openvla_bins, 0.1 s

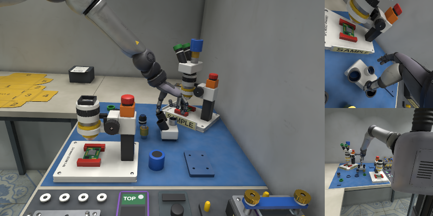R 28 9 741, -6 91 41, 100 3 9, 73, tips 12 -4 105, 20 82 105, 5 82 105, -8 34 55. Base. Camera 413, 7 -91 -42

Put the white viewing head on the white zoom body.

127 136 131 128 128 128 231 128 128 128 128 128 128 128 128 128 128 128 128 128 128 128
